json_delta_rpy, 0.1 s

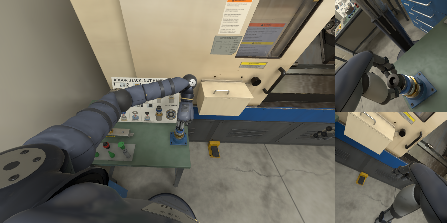R 422 -358 345, 0 0 -100, 98 17 0, 96, tips 15 -12 123, 21 106 124, 4 106 125, -13 107 122, -28 104 102. L 480 102 164, 0 -1 -100, 98 20 0, 26, tips 16 -26 124, 25 -67 126, 6 -67 125, -10 -43 56, -22 -42 51. Base. Head 22 50. Camera 121 29 699, 60 24 -77, 37 -93 0

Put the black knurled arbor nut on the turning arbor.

{"left": {"position": {"x": -0.7, "y": 1.1, "z": -0.9}, "rotation": {"roll": 0.1, "pitch": -0.3, "yaw": 1.1}, "grip": 0.12, "thumb": {"thumb_x": 0.1, "thumb_y": 5.3, "thumb_z": 2.7}, "index": {"index_x": 1.6, "index_y": -3.6, "index_z": 1.9}, "middle": {"middle_x": -0.3, "middle_y": -2.3, "middle_z": 1.3}}}
